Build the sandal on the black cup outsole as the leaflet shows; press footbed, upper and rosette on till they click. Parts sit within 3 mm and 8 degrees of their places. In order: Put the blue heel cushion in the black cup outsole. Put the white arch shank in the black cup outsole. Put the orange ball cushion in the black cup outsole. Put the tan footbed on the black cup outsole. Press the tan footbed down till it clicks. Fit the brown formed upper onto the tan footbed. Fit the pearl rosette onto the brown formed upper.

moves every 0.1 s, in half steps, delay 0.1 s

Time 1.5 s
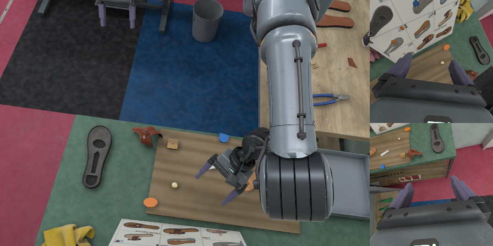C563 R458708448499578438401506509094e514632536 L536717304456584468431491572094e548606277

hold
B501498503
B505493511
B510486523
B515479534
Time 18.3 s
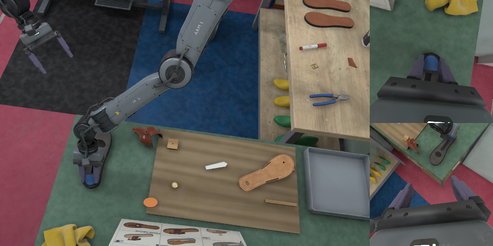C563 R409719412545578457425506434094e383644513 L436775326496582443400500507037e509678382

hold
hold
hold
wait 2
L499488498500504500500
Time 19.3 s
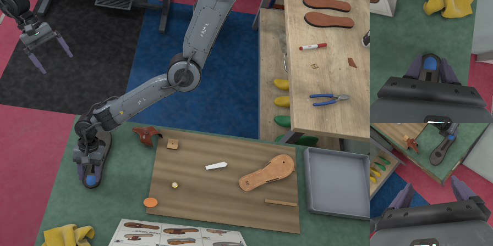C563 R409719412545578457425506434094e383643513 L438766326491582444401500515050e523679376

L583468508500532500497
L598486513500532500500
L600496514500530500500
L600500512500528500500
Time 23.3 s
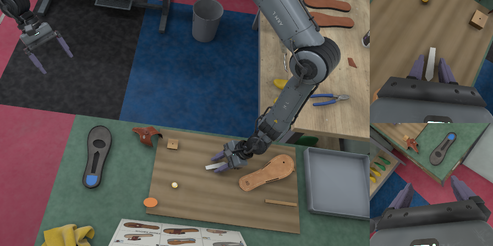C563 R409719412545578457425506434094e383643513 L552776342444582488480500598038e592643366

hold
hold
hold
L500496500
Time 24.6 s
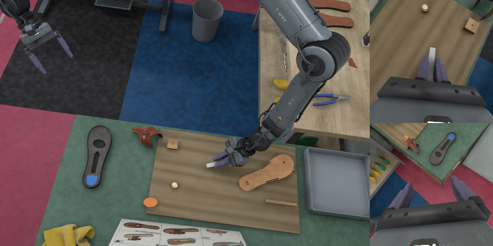C563 R409719412545578457425506434094e383643513 L551769342444582488480500598016e593636363

L494476500500494500500
L473466498500486500500
L447464497500478500500
L423476501500474500500
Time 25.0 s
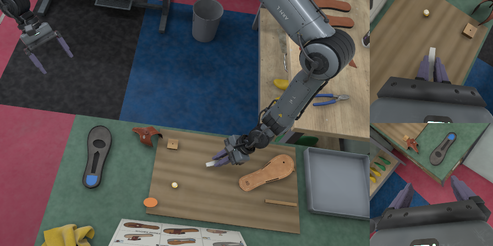C563 R409719412545578457425506434094e383643513 L548763342445582484472500596016e593630361

L406492501501472502500
L399500499501472502500
L399500499502472499500
L401500501500472500500
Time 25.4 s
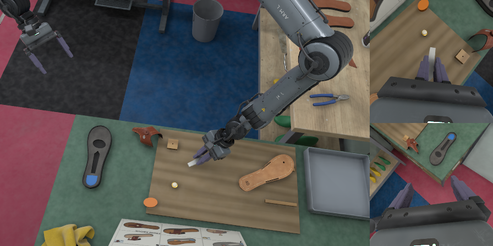C563 R409719412545578457425506434094e383644513 L530761342449582474455500589016e592633361

L401500501500472500500
L401500501500472500500
L400498499500472500500
L401498501500472500500
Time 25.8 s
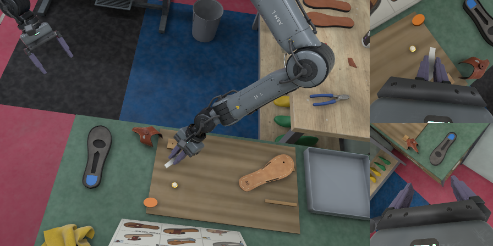C563 R409719412545578457425506434094e383643513 L505761342456582463435500576016e586648364

L401500501500472500500
L401500501500472500500
L401500501500472500500
L401500501500472500500
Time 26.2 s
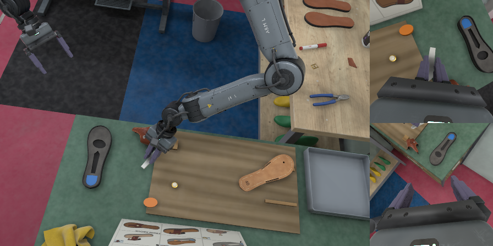C563 R409719412545578457425506434094e383643513 L484761342465582455420499561016e574664368

L401498501500472500500
L404498502502472499500
L404500502502472499500
L402500502500472500500
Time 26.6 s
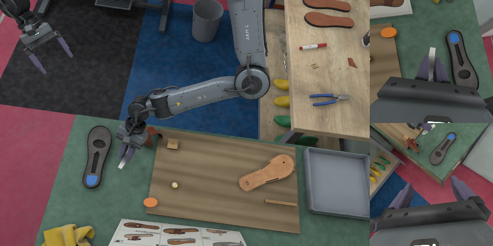C563 R409719412545578457425506434094e383643513 L462761342476583449409499542016e554678374

L404502502500472500500
L413516502500470500500
L426534504499470498500
L454542503498478501500
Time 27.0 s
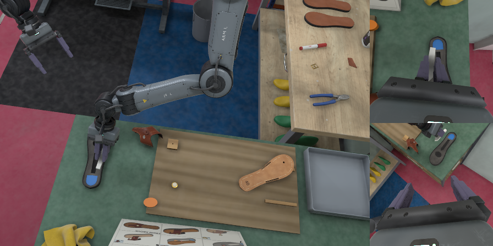C563 R409719412545578457425506434094e383644513 L442764343488583445402499521016e528683381

L481542501498486501500
L501532497500492500500
L502520499500496500500
L502510499500498500500
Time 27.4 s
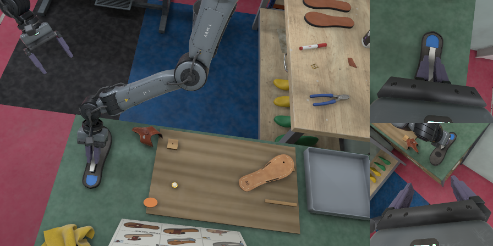C563 R409719412545578457425506434094e383643513 L437771343493582444401500511016e520683384

L501506502
hold
L500502500
L500500500500498500500
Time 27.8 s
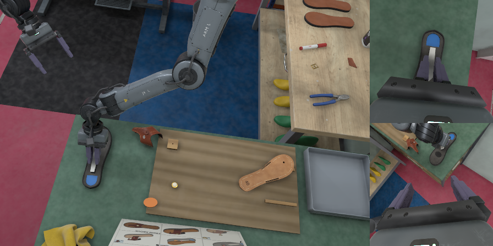C563 R409719412545578457425506434094e383643513 L438772343494582444401500510016e519683385

L500500500
hold
hold
hold
L500504500
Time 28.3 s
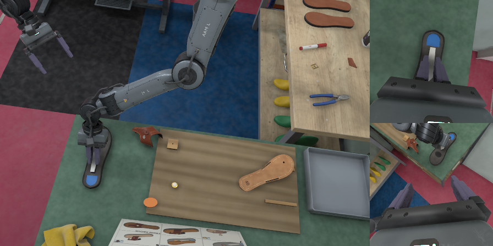C563 R409719412545578457425506434094e383643513 L438773343494582444400500509016e519683385

L500510500
L500510500
L500506500
L502504499
